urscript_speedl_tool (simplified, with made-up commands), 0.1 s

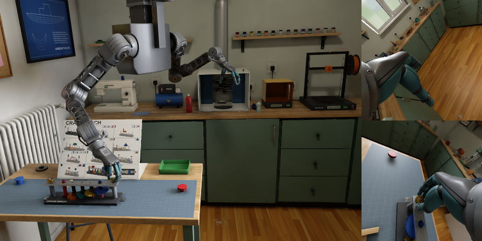R -309 556 1102, -1 100 0, 81 0 -59, 23, tips 15 27 125, 24 65 126, 6 65 125, -10 43 56. L 300 306 1902, 0 100 0, -81 0 58, 96, tips 15 12 123, 21 -106 124, 4 -106 125, -13 -107 122. Base. Camera 660, -1 28 96, 100 5 0

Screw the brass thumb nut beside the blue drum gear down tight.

right: speedl(in_tool([0.000, 0.000, 0.000, 0.08, 0.01, -1.84]), a=5)
right: rq_move(170)
right: set_thumb([0.000, -0.027, 0.001])
right: set_index([-0.002, 0.027, 0.000])
right: set_middle([0.000, 0.027, 0.001])
right: set_ring([0.000, -0.012, 0.019])
left: speedl(in_tool([0.000, 0.000, 0.000, 0.00, 0.00, 0.00]), a=5)
left: rq_move(0)
left: set_thumb([0.000, 0.000, 0.000])
left: set_index([0.000, 0.000, 0.000])
left: set_middle([0.000, 0.000, 0.000])
left: set_ring([0.000, 0.000, 0.000])
set_base([0.000, 0.000, 0.00])
